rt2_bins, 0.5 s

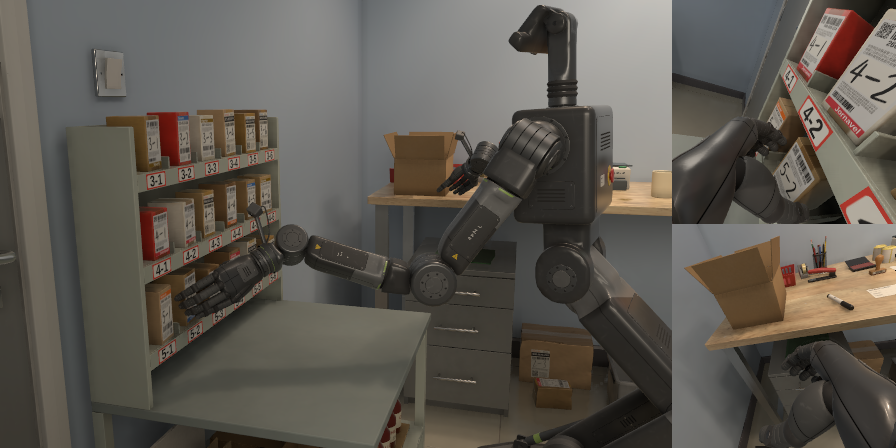R 449 -420 961, 77 0 -64, 0 -100 0, 75, tips 15 2 124, 21 92 125, 4 92 125, -13 92 122, -27 90 109. L 582 615 865, 82 31 -47, 36 -93 0, 78, tips 15 0 125, 22 -93 126, 4 -93 126, -12 -93 122, -27 -94 107. Base. Camera -278 1477 1237, 51 -84 -19, -86 -52 -1

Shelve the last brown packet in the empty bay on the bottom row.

0 127 128 128 128 128 128 55 128 128 128 128 128 128 128 128 128 128 128 128 128 128 128 56 110 139 128 128 128 50 128 127 128 127 128 128 128 128 128 128 128 128 128 128 128 128 128 128
